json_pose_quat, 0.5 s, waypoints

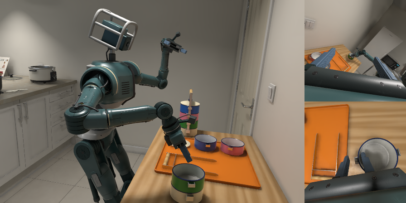R 494 -390 131, 50 11 -86, 22 -98 0, 34. L 362 207 532, 45 -89 -13, -81 -46 37, 110. Base. Camera 508 -1226 544, -19 95 -24, 98 21 5
{"right": {"position": [0.494, -0.390, 0.131], "rotation": [0.028, -0.958, -0.107, -0.264], "gripper": 0.034}, "left": {"position": [0.362, 0.207, 0.532], "rotation": [0.446, 0.701, -0.267, 0.488], "gripper": 0.110}, "base": [0.000, 0.000, 0.000]}

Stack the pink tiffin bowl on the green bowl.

{"right": {"position": [0.538, -0.322, 0.154], "rotation": [0.016, -0.962, -0.059, -0.265], "gripper": 0.037}, "left": {"rotation": [0.447, 0.701, -0.266, 0.487]}}
